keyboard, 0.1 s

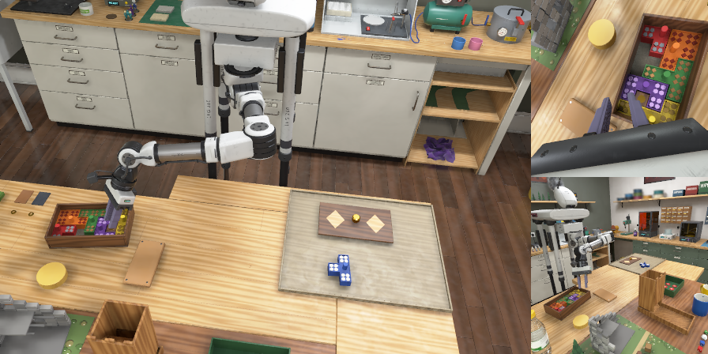R -425 1036 901, -35 88 -32, -55 8 83, 30. Base. Camera 1137, 2 68 73, 100 -3 0

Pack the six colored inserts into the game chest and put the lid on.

> d24 s4 q5 j1
